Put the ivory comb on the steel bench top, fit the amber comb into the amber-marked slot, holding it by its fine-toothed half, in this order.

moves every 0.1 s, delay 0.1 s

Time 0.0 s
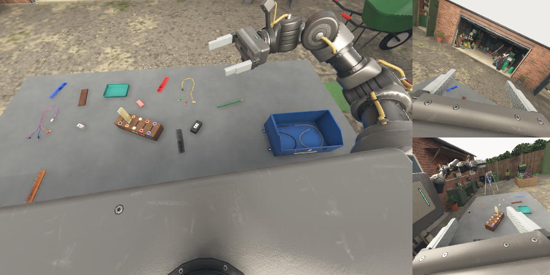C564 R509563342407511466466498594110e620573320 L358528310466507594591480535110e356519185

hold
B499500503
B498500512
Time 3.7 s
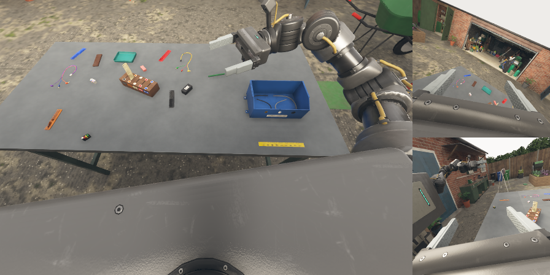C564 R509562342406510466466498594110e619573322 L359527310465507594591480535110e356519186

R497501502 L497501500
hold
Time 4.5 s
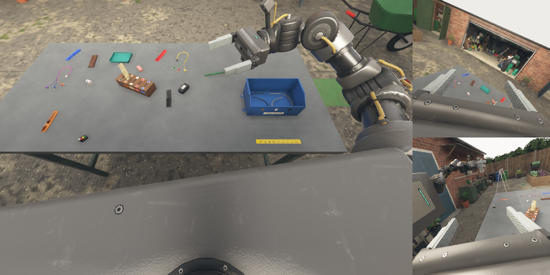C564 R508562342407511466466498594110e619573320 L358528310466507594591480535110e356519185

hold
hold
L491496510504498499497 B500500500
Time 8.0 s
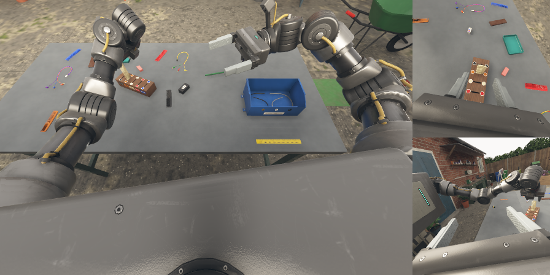C564 R509562342407511466466498594110e620573320 L408601395443578527543500590054e417584312

hold
hold
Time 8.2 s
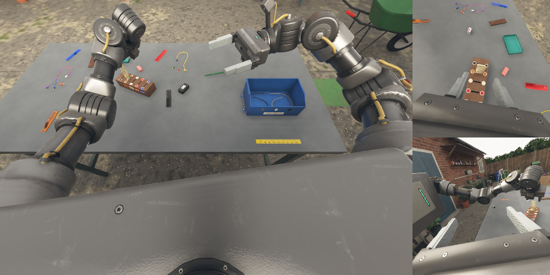C564 R509563342407510466466498594110e619573320 L408601395443578527543500590054e416584312

hold
hold
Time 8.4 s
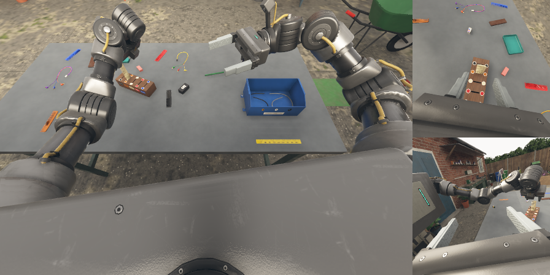C564 R509562342407511466466498594110e620573320 L408601395443578527543500590054e417584312

L494509502
L486519505
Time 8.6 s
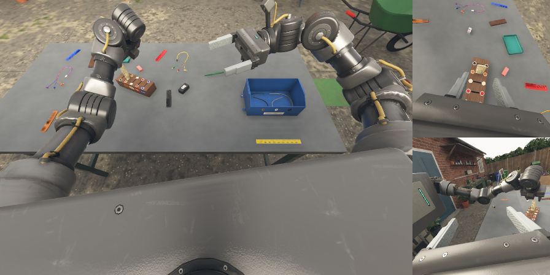C564 R509562342407511466466498594110e620573320 L408601395443578527543500590054e416584312

L481527507500499500500
L481527507
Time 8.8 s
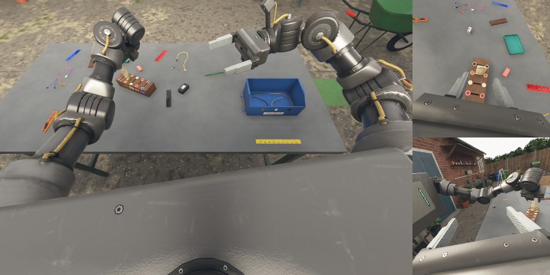C564 R509562342407510466466498594110e619573320 L405605396443578527543500590054e415584312

L485521506
L490513504
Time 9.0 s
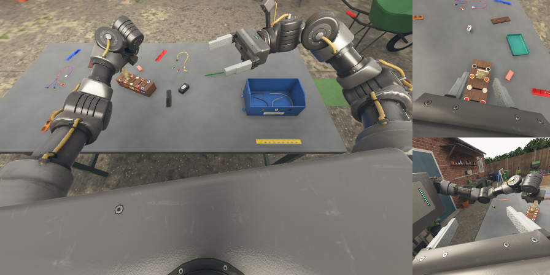C564 R509562342407511466466498594110e620573320 L401611397443578526542500591054e413584311

L496505502
hold
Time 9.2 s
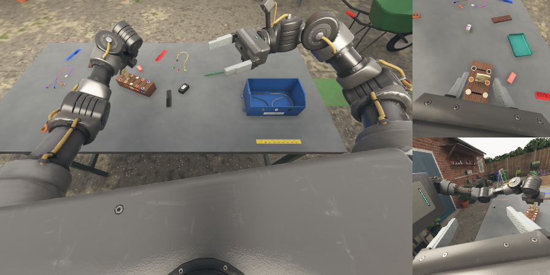C564 R509563342407511466466498594110e620573320 L399614398443578526542500591054e412584311

L500500500
L500500500500500500460
L500500500500500500460
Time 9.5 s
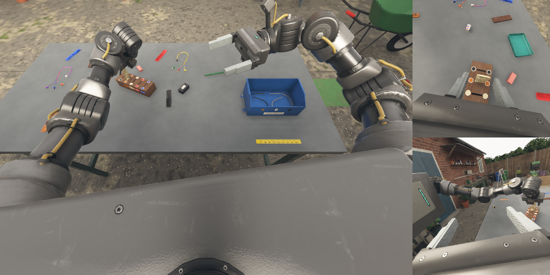C564 R509562342407511466466498594110e620573320 L399614399443578526542500591054e412584311

L500499500500500500460
L500500500500500500460
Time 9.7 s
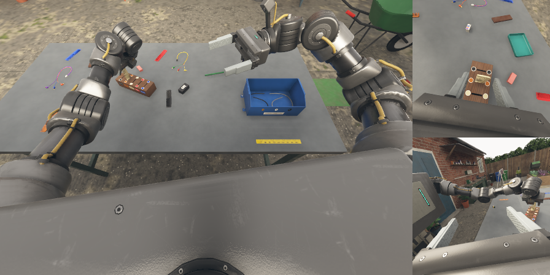C564 R509563342407511466466498594110e620573320 L398615399443578526542500591049e412584311

L500500500500500500465
L500500499
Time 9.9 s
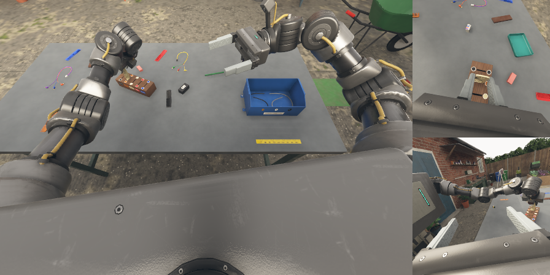C564 R509562342407511466466498594110e620573320 L398614399443578527542500591027e412584311

hold
hold
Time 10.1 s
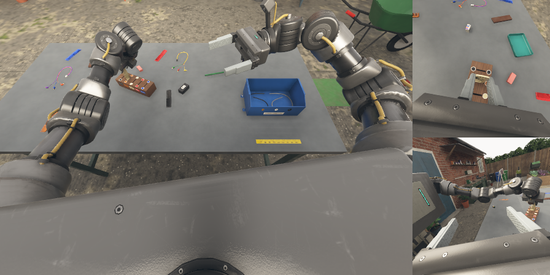C564 R509562342407511466466498594110e620573320 L399614399443578527542500591026e412584311

L500491500
L500481500
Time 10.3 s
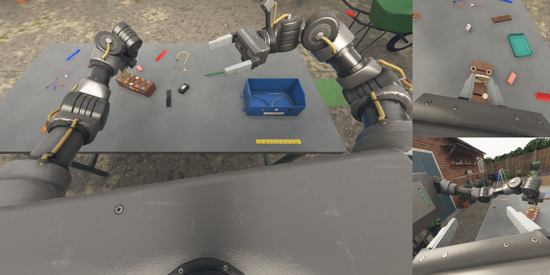C564 R509563342407511466466498594110e620573320 L399614398443578527542500591026e412584311

L500474500
L500474499501500499500
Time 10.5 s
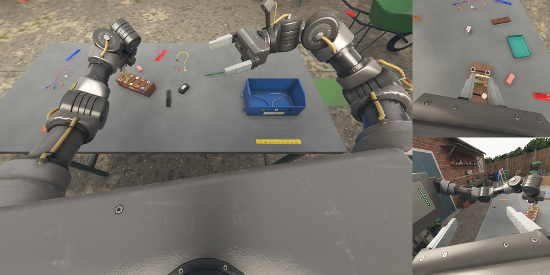C564 R509563342407511466466498594110e620573320 L399611399443578527542500591026e412583312

L495471497504497496500
L489471494509493492500
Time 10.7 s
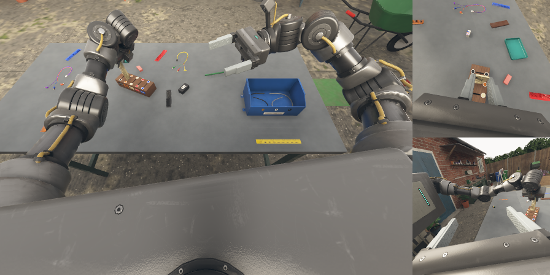C564 R509562342407511466466498594110e620573320 L398605398443578527542499591026e412581312

L482481490515489487500
L476492487519485483500
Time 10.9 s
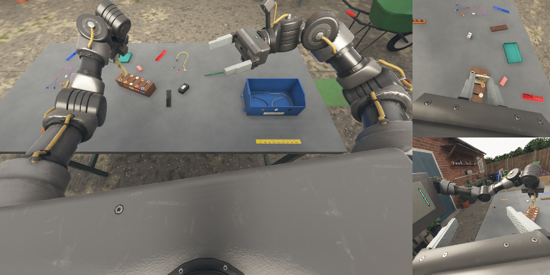C564 R509563342407510466466498594110e619573320 L396599397446579529538491592026e410581312

L473500486520483480500
L473502486520483479500
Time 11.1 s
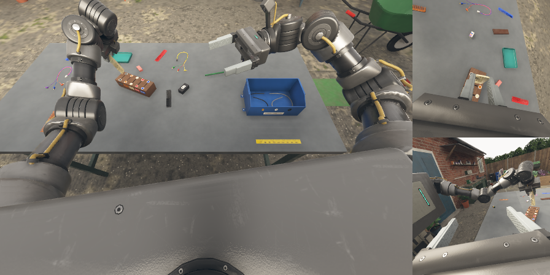C564 R509562342407511466466498594110e619573320 L392597395453581535526475593026e408587309

L474504486518483478500
L474505486517483477500
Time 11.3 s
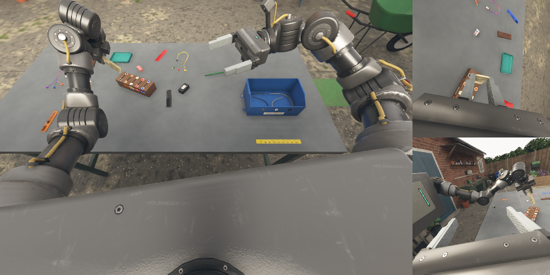C564 R509562342407511466466498594110e620573320 L386597392462582542509458590026e406593305

L475507487516483476500
L475509487514483476500
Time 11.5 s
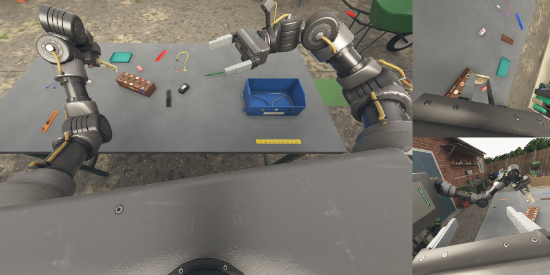C564 R509562342407511466466498594110e620573320 L380598389471582548489447584026e407598302

L474510486512483475500
L474511485511483474500
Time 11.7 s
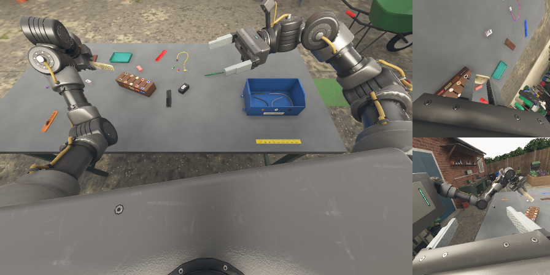C564 R509562342407511466466498594110e620573320 L375600386479581554469442575026e410602300

L475513485510484473500
L475515486509484472500
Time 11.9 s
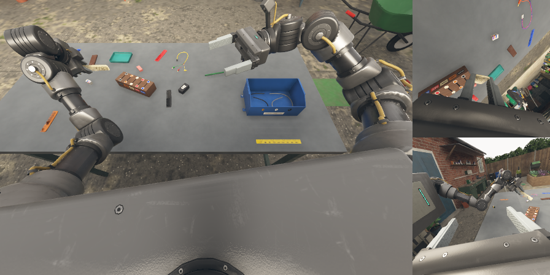C564 R509562342407511466466498594110e620573320 L369602383488580559449444565026e413603300

L475516486507485472500
L474517485505485471500
